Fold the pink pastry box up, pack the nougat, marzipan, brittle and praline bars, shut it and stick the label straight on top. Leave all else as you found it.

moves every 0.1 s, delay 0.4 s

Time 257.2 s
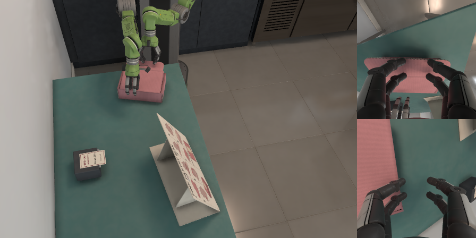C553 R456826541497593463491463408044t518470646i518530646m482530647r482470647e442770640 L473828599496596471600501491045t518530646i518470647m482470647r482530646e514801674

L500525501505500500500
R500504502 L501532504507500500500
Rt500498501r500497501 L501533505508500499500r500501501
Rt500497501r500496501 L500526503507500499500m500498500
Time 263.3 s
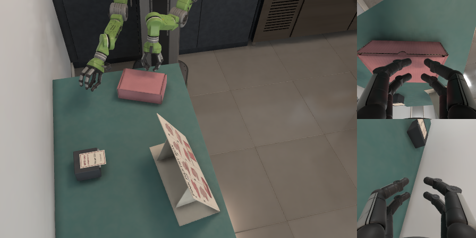C553 R398817537465547419464414465030t518477647i518523646m482523646r482477647e426795665 L478821581495594466599500485028t519524646i518480645m482480645r482520645e512801664

hold
L501499501
R499498502 L508495499501500499500
R499498503 L518492497503500499500
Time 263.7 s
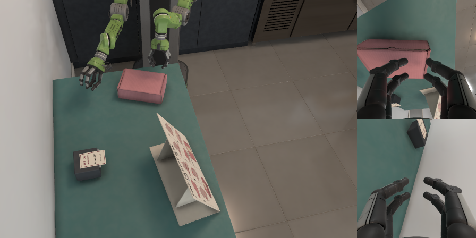C553 R398816538465547419464413465030t518477647i518523646m482523646r482477647e427797665 L487815580495595471599501485036t519526647i518474646m482474646r482526646e514795660

L532490494505500499500
L544490492506500499500
L549489491507500499500
L544489492506499499500
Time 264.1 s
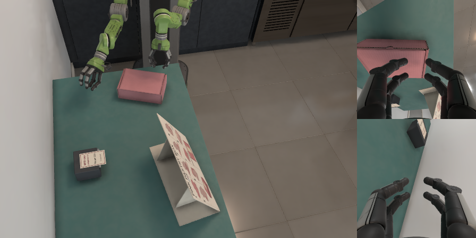C553 R398816538465547419464413465030t518477647i518523646m482523646r482477647e426797665 L489814579496596472599500485036t519526647i518474646m482474646r482526646e514794659

L526493496
L508497500501500499500
hold
hold
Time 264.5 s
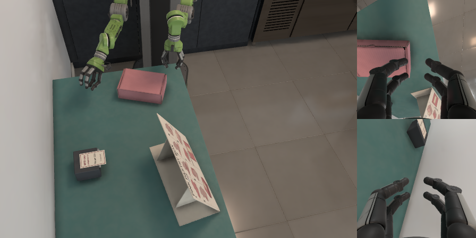C553 R398816538465547419464413465030t518477647i518523646m482523646r482477647e426797665 L507810575497598481599500485036t519526647i518474646m482474647r482526646e520787654

R500499501
Le501490506
hold
R500498502 L500499501
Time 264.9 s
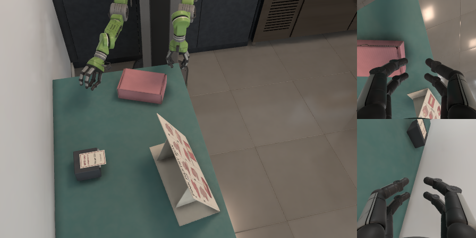C553 R398816538465547419464413465030t518477647i518523646m482523646r482477647e426797665 L511809574498599483599500485036t519526647i518474646m482474647r482526646e522784651

R500498502
hold
hold
hold
B500505498
